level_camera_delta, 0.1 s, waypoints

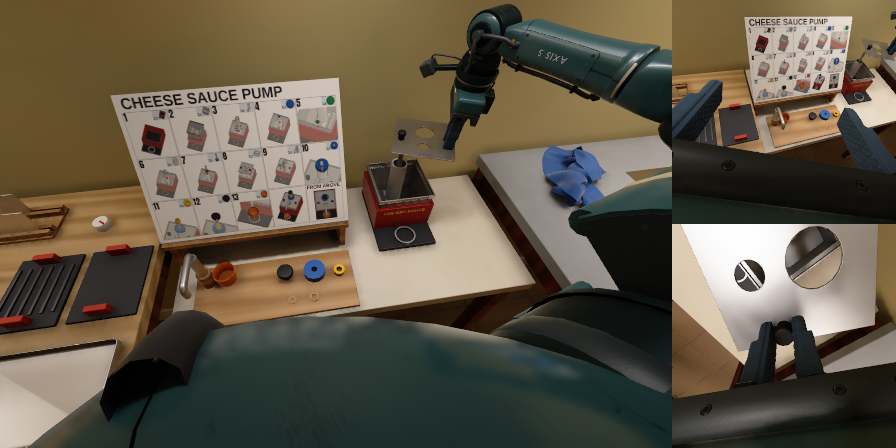R 243 386 530, -3 100 1, 24 -1 97, 17. L -378 110 37, 20 40 89, 97 6 -24, 110. Base. Head -25 52. Camera 642, 0 79 62, 100 0 0

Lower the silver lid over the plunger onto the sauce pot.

R480500515500463501492 L500500500 B499500500 E501499
